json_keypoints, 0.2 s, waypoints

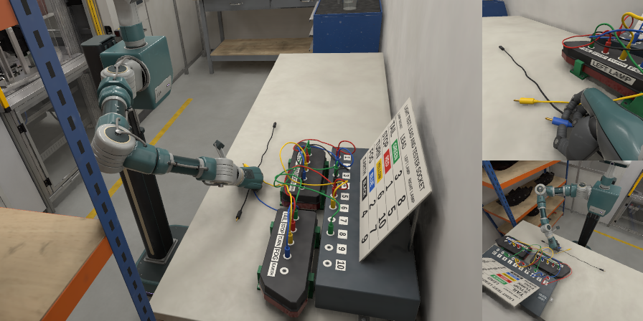R 449 -148 -4, -28 45 -84, 85 52 -1, 1, tips 18 36 105, 19 58 106, 6 45 64, -10 42 57, -22 41 52. Base. Camera 780 -1138 788, -28 79 -55, 96 27 -10
{"arm": {"points": [482.9, -202.6, 97.6, 440.1, -153.4, -3.7, 457.7, -142.7, -3.8], "thumb": [17.9, 35.9, 105.2], "index": [18.7, 58.1, 106.5], "middle": [6.3, 45.0, 63.6], "ring": [-10.2, 42.4, 56.7], "little": [-21.8, 41.5, 51.6]}, "base": [0.0, 0.0, 0.000]}

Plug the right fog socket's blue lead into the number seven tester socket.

{"arm": {"points": [481.8, -202.2, 98.7, 438.2, -153.3, -2.3, 455.7, -142.6, -2.6], "thumb": [19.9, 52.9, 96.1], "index": [21.6, 42.9, 98.0], "middle": [6.3, 45.0, 63.1], "ring": [-10.3, 42.6, 56.3], "little": [-21.4, 41.3, 51.9]}, "base": [0.0, 0.1, 0.000]}
